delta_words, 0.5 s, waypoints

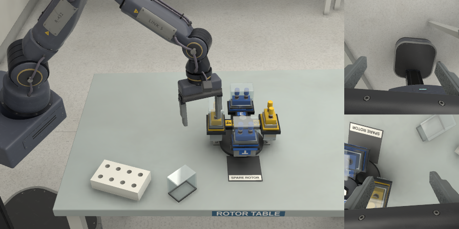R 40 834 993, 3 99 -13, -96 -1 -28, 88. L -625 652 1615, 0 100 0, 89 0 -46, 110. Base. Camera 1015, -3 64 77, 100 5 0

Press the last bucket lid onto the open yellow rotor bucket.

R left 63 down 72 near 116 tipnear 10 ccw 26 tipright 5 L right 0 tipaway 0 B500500500
